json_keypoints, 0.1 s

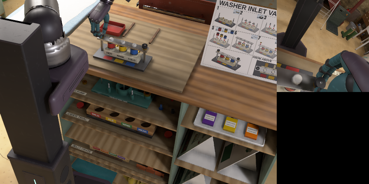R 505 8 1000, 0 -1 -100, -93 38 -1, 15, tips 14 29 124, 23 60 125, 7 59 125, -10 41 57, -22 41 52. Base. Camera -692 -507 1856, 71 20 -68, 29 -96 3
{"arm": {"points": [504.2, 9.4, 1120.3, 520.8, 1.5, 1000.4, 488.2, 14.9, 1000.1], "thumb": [14.1, 29.4, 124.1], "index": [23.3, 60.1, 125.5], "middle": [6.9, 59.2, 124.9], "ring": [-10.0, 41.3, 56.8], "little": [-21.5, 40.6, 51.5]}, "base": [0.0, 0.0, 0.000]}

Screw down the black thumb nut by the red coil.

{"arm": {"points": [504.9, 8.0, 1120.0, 510.5, -1.3, 1000.1, 499.8, 15.9, 1000.0], "thumb": [19.1, 56.9, 113.6], "index": [21.0, 44.1, 119.2], "middle": [5.7, 45.4, 118.1], "ring": [-10.4, 42.6, 56.1], "little": [-21.4, 41.4, 50.9]}, "base": [0.2, 0.0, 0.000]}
